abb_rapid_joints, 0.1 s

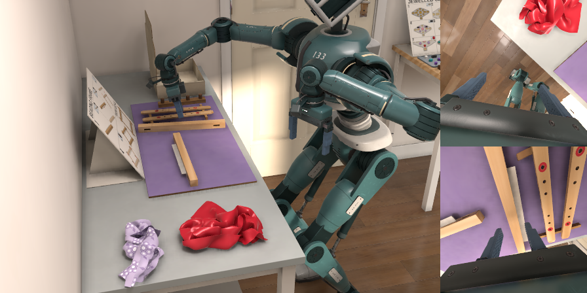R joints 92 50 -103 79 -78 88 -138, 492 -323 83, -20 5 -98, -26 -97 0, 46. L joints 132 84 -107 130 -71 106 -112, 298 337 246, 0 0 -100, 34 -94 0, 110. Torso joints 321. Base. Camera 958 1475 971, -29 -82 -49, -94 34 -2
T_ROB_R: MoveAbsJ [92.3,50.3,-102.8,78.9,-78.4,88.3,-137.8], vmax, fine, tool0;
T_ROB_R: g_MoveTo 46.5;
T_ROB_L: MoveAbsJ [131.7,84.3,-107.0,129.7,-70.6,106.1,-112.3], vmax, fine, tool0;
T_ROB_L: g_MoveTo 110.0;
Set_torso [321.5];
Set_base [0.0,0.0,0.0];

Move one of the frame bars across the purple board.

T_ROB_R: MoveAbsJ [91.7,50.2,-102.9,78.7,-78.6,87.7,-137.9], vmax, fine, tool0;
T_ROB_L: MoveAbsJ [131.6,84.1,-107.0,129.5,-70.6,106.2,-112.2], vmax, fine, tool0;
